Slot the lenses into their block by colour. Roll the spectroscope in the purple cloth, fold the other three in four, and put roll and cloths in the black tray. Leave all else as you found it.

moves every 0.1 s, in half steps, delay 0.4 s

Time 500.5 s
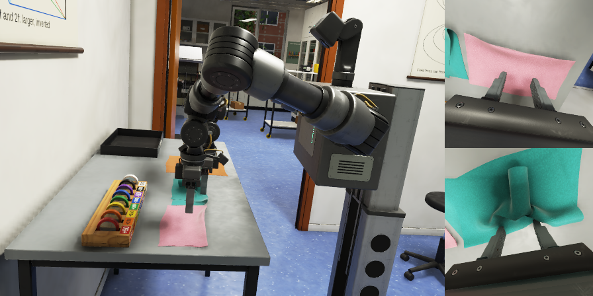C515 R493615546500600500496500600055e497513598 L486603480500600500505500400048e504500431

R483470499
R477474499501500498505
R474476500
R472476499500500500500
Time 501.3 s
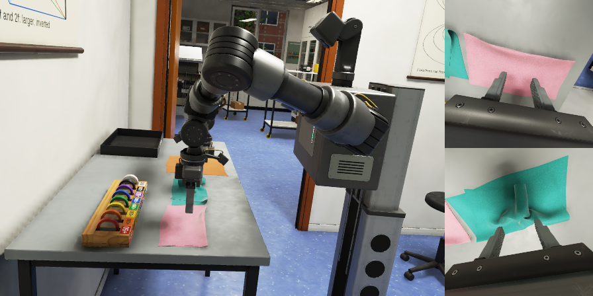C515 R488605546501600500496500600060e498507599 L486603480500600500505500400048e504500431

R468502499
R472500499
R483500499
R496500500499500502503
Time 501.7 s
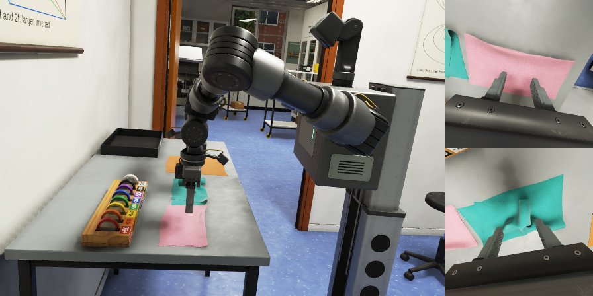C515 R481603546500600500496500600064e499505598 L486603480500600500505500400048e504500431

hold
hold
hold
hold
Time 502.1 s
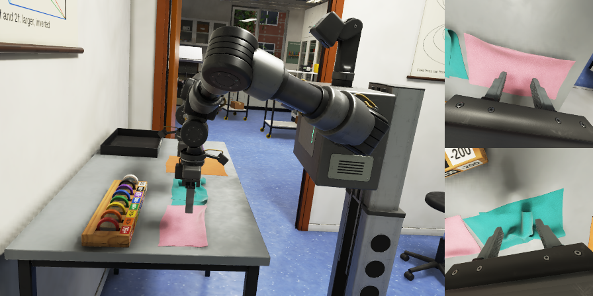C515 R475603545501600500496500600064e498506596 L486603480500600500505500400048e504500431

hold
L498506499500500500513
L496514500500500500529
L496520500
L496520500500500500528
L496520500
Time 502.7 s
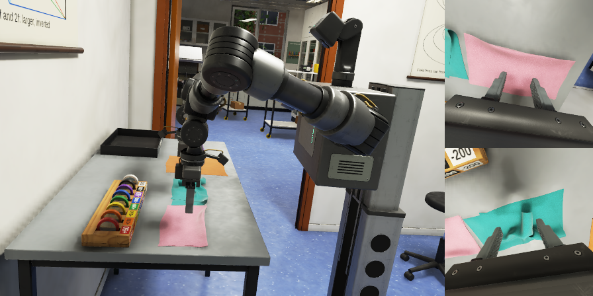C515 R475603545500600500496500600067e498506596 L486603480500600500505500400048e504500431

L497520501500500500503
L498520499
L498520499500500500503
L500520500
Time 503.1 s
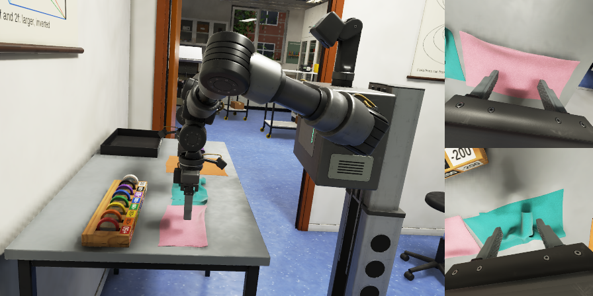C515 R475603545500600500496500600067e498506596 L485607480500600500505500400084e502503431

L500516500
L500510500
hold
hold
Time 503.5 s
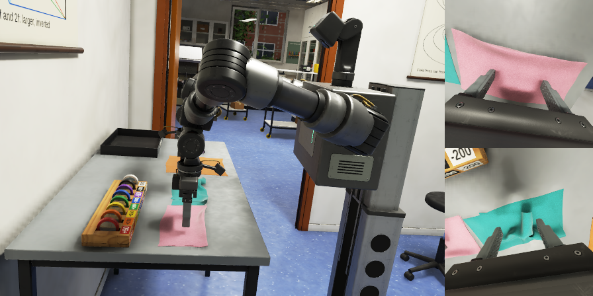C515 R475603545500600500496500600067e498506596 L484611480500600500505500400090e501507432

hold
L500502500
L500510500
L500514500
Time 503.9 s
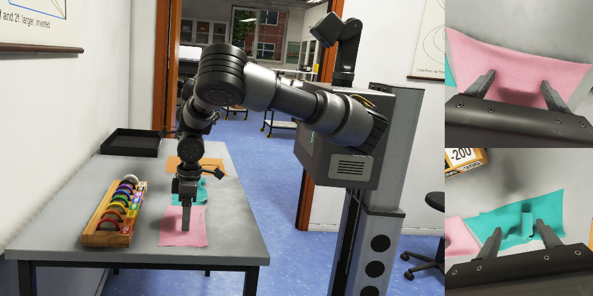C515 R475603545500600500496500600067e498506596 L484614480500600500505500400090e500509432

L500512500
L500512500
L500510500
L500508500
hold
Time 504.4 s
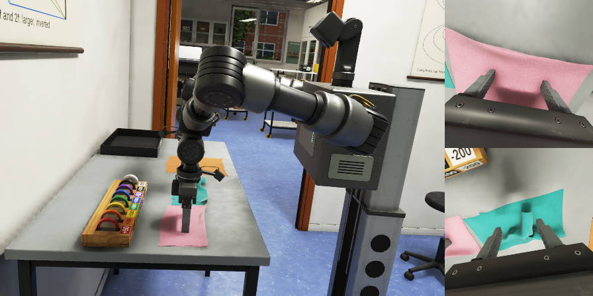C515 R475603545500600500496500600067e498506596 L484615480500600500505500400090e500510432

hold
hold
L500508500500500500496
hold
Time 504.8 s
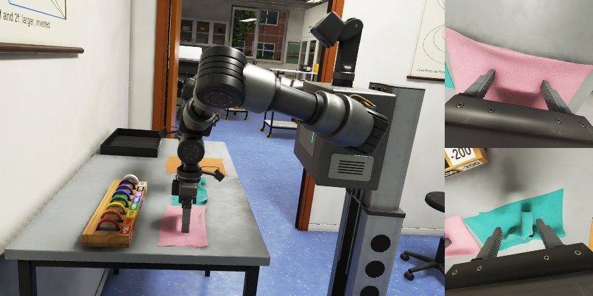C515 R475603545500600500496500600067e498506596 L484615480500600500505500400090e500510432

hold
L500508500500500500497
hold
hold
L501508498501500498497
